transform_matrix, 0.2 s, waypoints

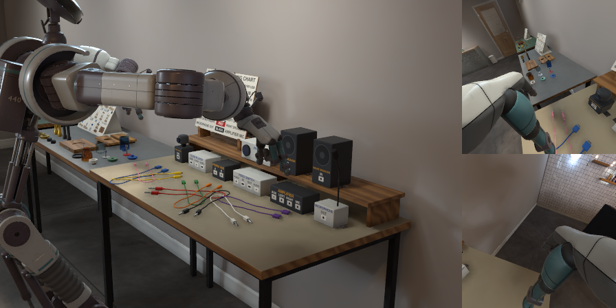R 574 -514 1078, 26 0 -97, -1 -100 0, 83, tips 21 -14 152, 22 125 154, 9 54 93. L 573 509 1076, 25 0 -97, -1 -100 0, 83, tips 21 14 152, 22 -125 154, 8 -55 93. Base. Camera -492 -1862 1571, 54 80 -26, 83 -56 0
right matrix: 0.967 -0.006 0.256 0.574 -0.006 -1.000 -0.003 -0.514 0.256 0.001 -0.967 1.078; gripper: 0.083; thumb: 0.021 -0.014 0.152; index: 0.022 0.125 0.154; middle: 0.009 0.054 0.093
left matrix: 0.969 -0.006 0.248 0.573 -0.006 -1.000 -0.002 0.509 0.248 0.000 -0.969 1.076; gripper: 0.083; thumb: 0.021 0.014 0.152; index: 0.022 -0.125 0.154; middle: 0.008 -0.055 0.093
base: 0.000 0.000 0.000

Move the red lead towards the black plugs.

right matrix: 0.966 -0.006 0.257 0.574 -0.006 -1.000 -0.003 -0.514 0.257 0.002 -0.966 1.078; index: 0.022 0.130 0.153; middle: 0.008 0.055 0.093
left index: 0.022 -0.130 0.153
base: 0.009 -0.029 0.010
